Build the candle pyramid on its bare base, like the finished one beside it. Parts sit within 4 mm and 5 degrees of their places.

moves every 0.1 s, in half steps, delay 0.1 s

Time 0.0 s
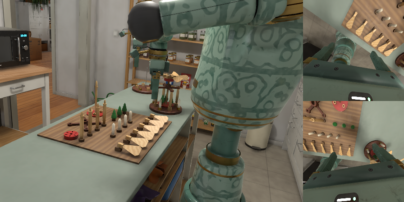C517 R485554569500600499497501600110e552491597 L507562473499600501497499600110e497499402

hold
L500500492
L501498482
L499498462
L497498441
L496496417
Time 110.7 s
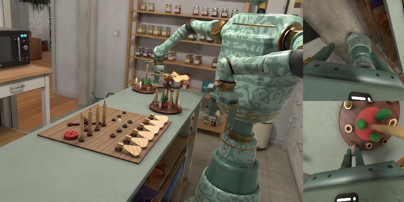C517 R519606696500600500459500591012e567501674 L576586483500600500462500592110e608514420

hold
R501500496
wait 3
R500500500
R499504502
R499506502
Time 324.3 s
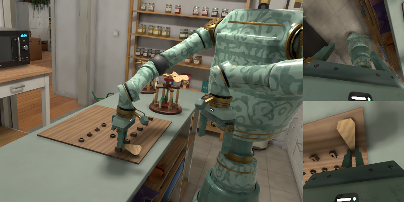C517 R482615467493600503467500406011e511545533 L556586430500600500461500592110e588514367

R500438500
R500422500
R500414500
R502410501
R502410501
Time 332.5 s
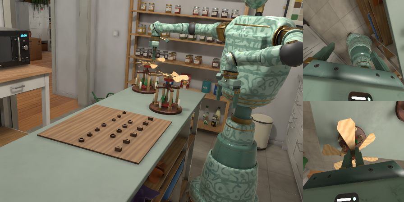C517 R509566702500600499501499400011e577506728 L598586543500600500461500592110e631514480

R493514508
R498504499
hold
hold
hold
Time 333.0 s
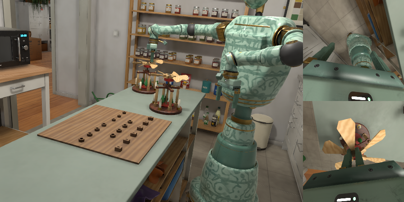C517 R507570705500600500504500400011e576507727 L598586543500600500461500592110e631514480

R503502497
R504504495498502499500
R503506497
R501508498
R501508498
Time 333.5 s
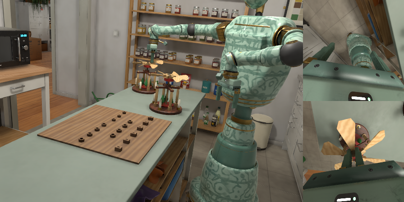C517 R508571705500600499503499400011e576507727 L598586543500600500461500592110e631514480

R502506501
R502506501
R502508501
R500508500500498500500
R500506500
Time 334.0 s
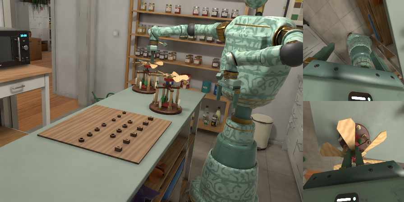C517 R508573705500600499503499400011e576507727 L598586543500600500461500592110e631514480

R500504500500498500500
R500502500499498502500
hold
hold
hold
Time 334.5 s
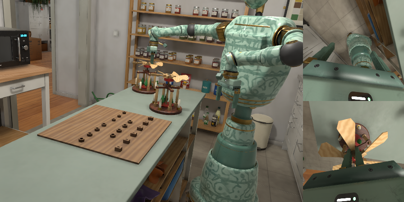C517 R507574705500600499505499400011e576508727 L598586543500600500461500592110e631514480

R500500500500500500503
hold
R502494501
R502482501
R500474500
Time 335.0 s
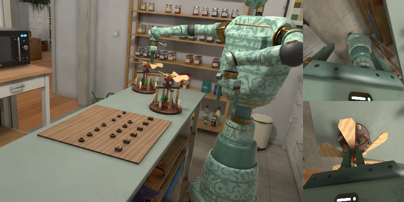C517 R507573705500600499505499400014e576508727 L598586543500600500461500592110e631514480

R500472500
R500480500
R502490501
hold
hold
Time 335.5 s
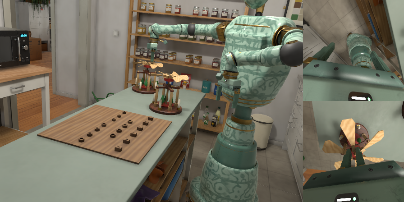C517 R507569705500600499505499400014e577507728 L598586543500600500461500592110e631514480

hold
R500498500500506500500
R499498502500516500500
R499498502500526500500
R499500504500534500500
R499500504500538500500
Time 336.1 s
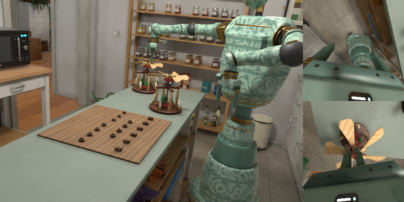C517 R507569705500600499495499400014e577507728 L598586543500600500461500592110e631514480

R499500504500540500500
R499498504500540500500
R497498503501540498500
R497500503501538498500
R499500504500538500500
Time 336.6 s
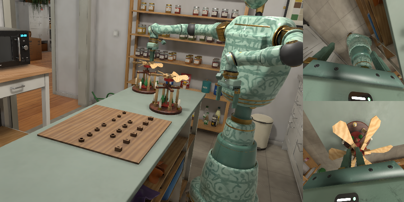C517 R507569706500600499460499408014e576507727 L598586543500600500461500592110e631514480

R499500504500538500500
R499498504500538500500
R499498504500538500500
R498500506500540500500
R499500504500540500500
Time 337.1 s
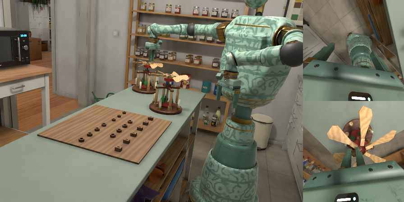C517 R506569707500600499432500427014e576507727 L598586543500600500461500592110e631514480

R499500504500538500500
R499500504500538500500
R499500504500540500500
R499500504500540500500
R499500504500538500500
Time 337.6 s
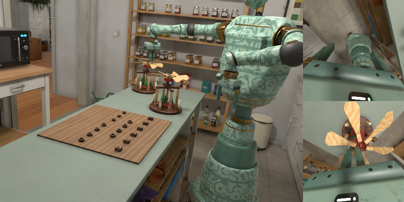C517 R506569708500600499410500456014e576507727 L598586543500600500461500592110e631514480

R497500503500538500500
R497500503500538500500
R499498504502538501500
R499500504502538501500
R499500504500540500500
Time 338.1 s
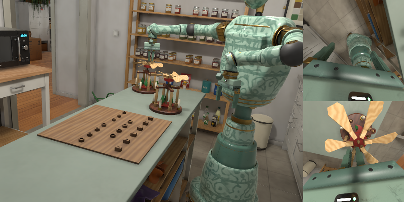C517 R505569709500600499401500489014e575508727 L598586543500600500461500592110e631514480

R499500504500540500500
R499500504500538500500
R499500504500538500500
R499500504500538500500
R499500504500538500500
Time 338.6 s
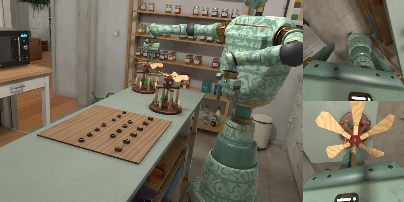C517 R504569710500600500403500525014e575508726 L598586543500600500461500592110e631514480

R499500504500530500500
R499500502500522500500
R500500500
R500500500500504500500
hold
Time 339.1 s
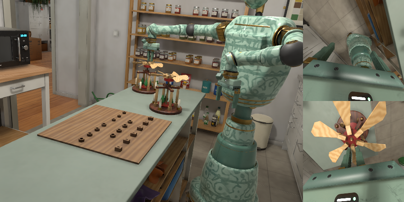C517 R504570711500600500412500547014e575508726 L598586543500600500461500592110e631514480

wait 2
R502502501
R502506501
R502510501
R500512500
R500512500
